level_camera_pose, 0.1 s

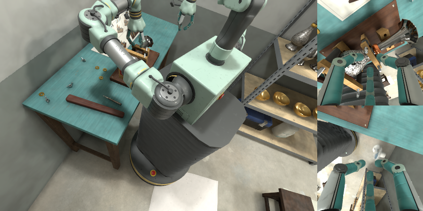R 236 491 914, 0 100 0, 53 0 85, 27, tips 0 -22 147, 18 11 147, -18 10 147. L -16 560 785, 15 99 0, 33 -6 94, 37, tips 0 26 147, 23 -13 147, -23 -13 146. Base. Camera 1522, 15 83 54, 98 -18 0
R559623478500600500553500585027t500500500i500500500m500500500 L496640446515599500533494594037t500500500i500500500m500500500 B500500500

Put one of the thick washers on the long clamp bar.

L496633446516599500533495594036
